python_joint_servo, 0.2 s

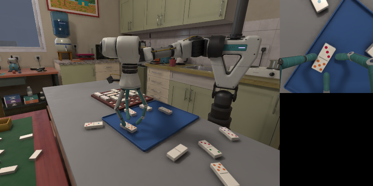R joints 79 51 -65 80 -103 99 35, 613 -305 40, 0 0 -100, -98 17 0, 48, tips 0 -31 199, 26 15 199, -26 15 199. Torso joints 278. Base. Camera 1035 11 330, -80 -52 -30, -55 84 2
arm.servo_j([1.378, 0.892, -1.137, 1.393, -1.792, 1.735, 0.617])
arm.gripper.move(0.048)
arm.move_thumb(0.000, -0.031, 0.199)
arm.move_index(0.026, 0.015, 0.199)
arm.move_middle(-0.026, 0.015, 0.199)
torso.move(0.278)
base.move(0.000, 0.000, 0.000)

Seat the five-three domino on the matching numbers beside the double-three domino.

arm.servo_j([1.364, 0.891, -1.142, 1.381, -1.799, 1.716, 0.599])
arm.gripper.move(0.047)
arm.move_thumb(0.000, -0.032, 0.199)
arm.move_index(0.025, 0.015, 0.199)
arm.move_middle(-0.026, 0.015, 0.200)
